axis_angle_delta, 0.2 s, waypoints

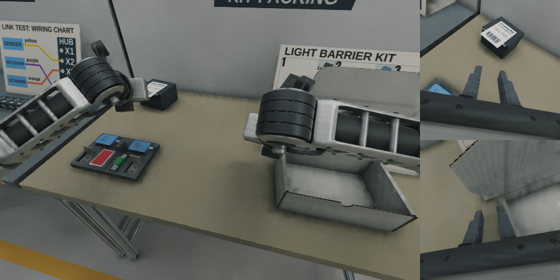R 452 -77 115, 65 -16 -74, -23 -97 1, 24. L 534 306 148, 77 28 -57, 34 -94 0, 30. Base. Head 10 42. Camera 123 14 395, 73 13 -67, 17 -98 0

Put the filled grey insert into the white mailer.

right position: 0.0 0.0 0.0
left position: 0.0 0.1 0.0
base: -1.2 -0.1 6.8
